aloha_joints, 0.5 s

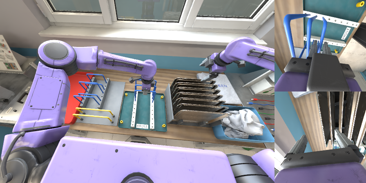R joints 149 57 27 102 -53 -72 -41, 553 -368 1115, 31 -1 -95, -95 1 -31, 94. L joints 110 11 64 95 -48 -80 8, 451 -20 1004, 0 0 -100, -100 0 0, 22. Torso joints 829. Base. Head 5 58. Camera 119 6 1530, 53 5 -85, 9 -100 0
[1.915, 0.199, 1.122, 1.660, -0.841, -1.401, 0.144, 0.23, 2.598, 1.001, 0.477, 1.777, -0.927, -1.257, -0.719, 1.00, 0.829, 0.000, 0.000, 0.000, 0.086, 1.012]

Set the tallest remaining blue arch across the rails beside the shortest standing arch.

[1.949, 0.227, 1.152, 1.677, -0.797, -1.453, 0.153, 0.23, 2.599, 1.002, 0.476, 1.779, -0.929, -1.257, -0.718, 1.00, 0.829, 0.000, 0.000, 0.000, 0.086, 1.011]
